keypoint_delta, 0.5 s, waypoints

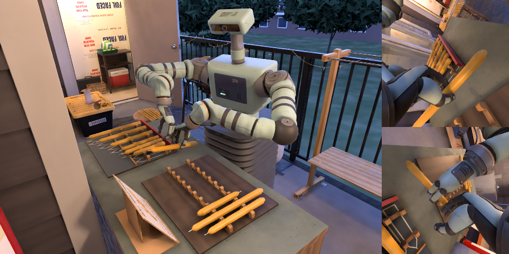R -135 474 915, -44 90 -2, 61 27 -74, 28, tips 12 19 104, 18 60 105, 4 59 106. L -72 523 904, -26 94 -23, 70 2 -71, 15, tips 13 -25 104, 17 -53 105, 3 -53 105. Base. Camera 1468, -2 44 90, 100 4 0

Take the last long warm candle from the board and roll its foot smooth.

R522510489500500500500499500t500500500i500499500m499500500 L484508534480497513500496492t502483494i500513495m500505498 B500499500
